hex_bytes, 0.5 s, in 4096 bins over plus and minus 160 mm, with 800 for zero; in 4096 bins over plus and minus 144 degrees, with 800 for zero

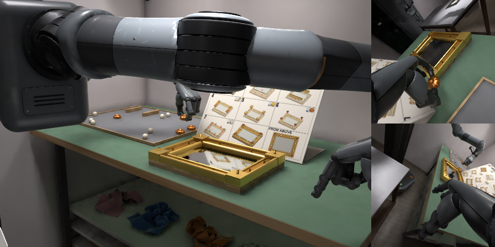R 293 290 590, -2 100 0, -62 -1 78, 71, tips 17 -13 122, 29 105 124, 6 43 75, -13 40 67. L 4 305 1251, -1 100 -1, -52 1 85, 17, tips 17 -23 108, 26 -68 109, 6 -45 63, -14 -42 56. Base. Camera 393, 0 25 97, 100 -1 0

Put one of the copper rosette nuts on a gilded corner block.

80080080080080080045880080080080080080080080080080080080074D4669398017FF7FEFC5800800800800800800800800800800800800800800800
